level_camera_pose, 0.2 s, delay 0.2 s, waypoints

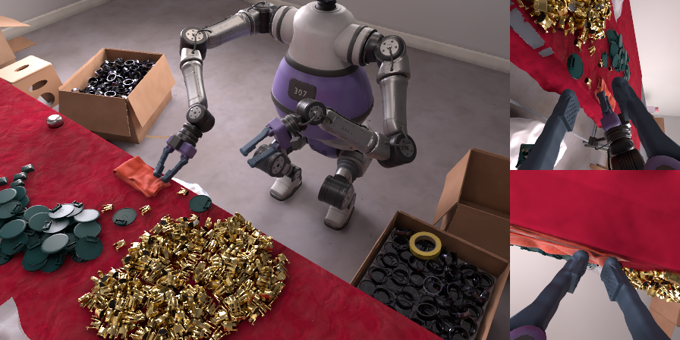R -294 828 858, -54 50 -68, 79 4 -61, 17. L -26 724 822, -81 38 -44, -33 -93 -18, 40. Camera 1590, -1 69 73, 100 2 0
R427707464446550432579504439017 L493681455419538456467407482040

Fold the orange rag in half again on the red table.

R426708465445550433579505439014 L493681455418537456467407482040
